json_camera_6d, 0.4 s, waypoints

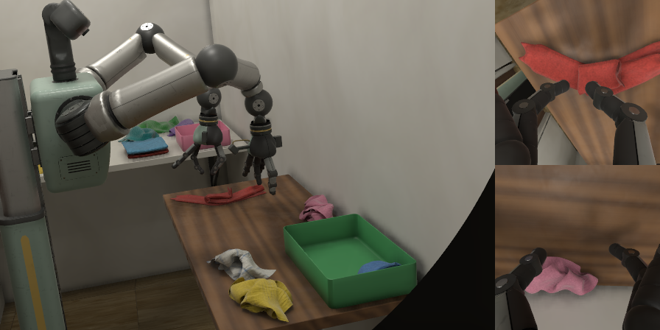R 51 54 1910, 9 96 28, -36 -23 90, 79, tips 0 -49 145, 23 101 131, 0 48 147, -23 101 131. L -127 15 2142, -4 97 26, 98 8 -18, 19, tips 0 19 145, 23 -103 129, 0 -18 146, -23 -102 130. Base. Camera 686, -9 -96 -27
{"right": {"position": [0.051, 0.054, 1.910], "rotation": [-0.929, 0.180, -0.323, -0.359, -0.233, 0.904], "gripper": 0.079, "thumb": [0.000, -0.049, 0.145], "index": [0.023, 0.101, 0.131], "middle": [0.000, 0.048, 0.147], "ring": [-0.023, 0.101, 0.131]}, "left": {"position": [-0.127, 0.015, 2.142], "rotation": [0.193, -0.248, 0.949, 0.981, 0.084, -0.177], "gripper": 0.019, "thumb": [0.000, 0.019, 0.145], "index": [0.023, -0.103, 0.129], "middle": [0.000, -0.018, 0.146], "ring": [-0.023, -0.102, 0.130]}, "base": [0.000, 0.000, 0.000]}

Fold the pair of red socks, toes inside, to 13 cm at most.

{"right": {"position": [0.051, 0.054, 1.910], "rotation": [-0.929, 0.179, -0.323, -0.359, -0.234, 0.903], "gripper": 0.080, "thumb": [0.000, -0.049, 0.145], "index": [0.023, 0.103, 0.129], "middle": [0.000, 0.048, 0.147], "ring": [-0.023, 0.103, 0.129]}, "left": {"position": [-0.215, 0.047, 2.168], "rotation": [0.472, -0.283, 0.835, 0.877, 0.052, -0.478], "gripper": 0.019, "thumb": [0.000, 0.019, 0.145], "index": [0.023, -0.103, 0.129], "middle": [0.000, -0.018, 0.146], "ring": [-0.023, -0.103, 0.129]}, "base": [0.000, 0.000, 0.000]}
